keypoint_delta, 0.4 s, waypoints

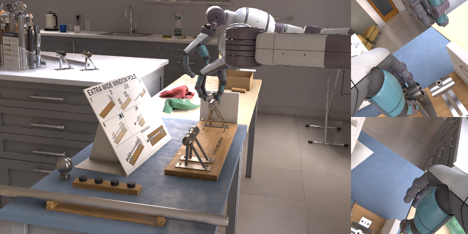R 112 305 1931, 24 97 -8, -94 25 21, 36, tips 21 30 153, 34 86 155, 9 87 154. L 161 376 1778, 3 100 -2, 97 -3 -23, 28, tips 21 -34 153, 34 -82 155, 9 -82 154. Base. Camera 533, 1 26 97, 100 -3 0

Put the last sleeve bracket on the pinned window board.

R500499501495500500504498498t500500500i500500500m500500500 L500525500485500504514499497t501481494i499510497m500509497 B500500500
